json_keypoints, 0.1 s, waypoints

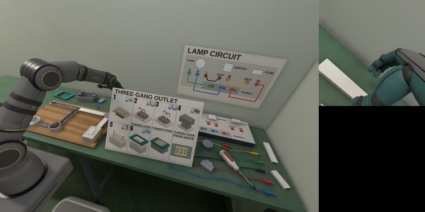R 624 -111 68, 1 -1 -100, 100 -7 1, 51, tips 13 8 104, 17 71 106, 3 71 105. Base. Camera -103 -515 600, 80 15 -58, 24 -97 8
{"arm": {"points": [623.6, -109.7, 187.7, 589.1, -108.0, 67.5, 659.4, -113.3, 67.9], "thumb": [12.9, 7.7, 104.2], "index": [17.4, 70.5, 105.6], "middle": [3.4, 71.1, 105.1]}, "base": [0.0, 0.0, 0.000]}

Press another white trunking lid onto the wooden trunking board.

{"arm": {"points": [628.5, -110.8, 163.7, 595.4, -109.7, 43.1, 665.8, -112.6, 44.3], "thumb": [13.2, 7.8, 104.2], "index": [18.3, 71.3, 105.5], "middle": [3.4, 72.0, 105.1]}, "base": [0.4, 0.0, 0.000]}
